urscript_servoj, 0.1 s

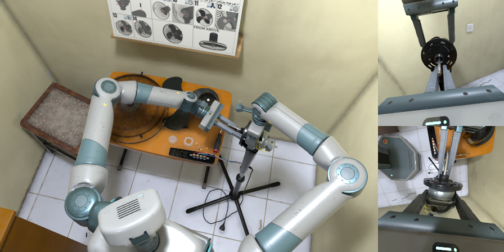R joints 108 32 -108 102 -78 81 -19, 606 -160 985, 0 -3 -100, 100 -10 1, 81. L joints 87 27 -114 89 13 33 63, 613 -96 950, -9 -97 -23, -100 9 -1, 13. Torso joints 678. Base. Camera -2 -182 2259, 39 20 -90, 41 -91 -3
servoj([1.8837, 0.5644, -1.8799, 1.7723, -1.3555, 1.4081, -0.3235]) # right
rq_move(93) # right
servoj([1.5197, 0.4745, -1.9929, 1.5514, 0.2293, 0.5720, 1.0953]) # left
rq_move(229) # left
set_torso([0.678])
set_base([0.000, 0.000, 0.0000])

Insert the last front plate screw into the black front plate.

servoj([1.8836, 0.5640, -1.8799, 1.7718, -1.3545, 1.4088, -0.3239]) # right
rq_move(113) # right
servoj([1.5214, 0.4952, -1.9985, 1.5537, 0.2238, 0.5900, 1.0934]) # left
set_base([0.000, 0.000, -0.0004])
